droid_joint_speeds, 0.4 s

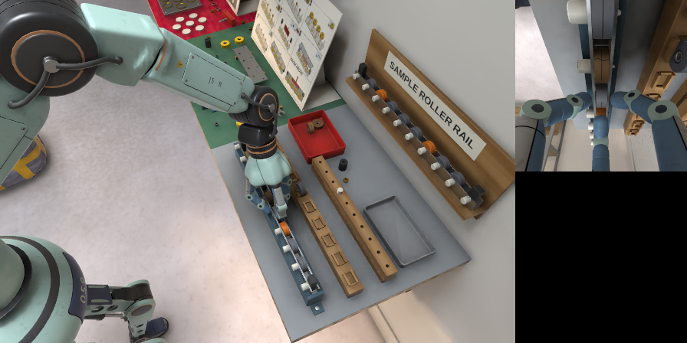R joints -6 38 93 -32 48 60, 522 -40 82, 1 -38 -92, 86 -47 20, 24, tips 0 -20 146, 18 10 147, -17 9 146. Torso joints 272. Base. Camera 363 -402 778, 19 55 -81, 92 -39 -5

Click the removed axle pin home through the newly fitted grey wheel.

[0.02, -0.07, -0.09, 0.09, 0.08, -0.29, 0.83, 0.000, 0.000, 0.000, 0.000, 0.000, 0.000, 0.000, 0.000, 0.000, 0.000, 0.000, 0.000, 0.000]
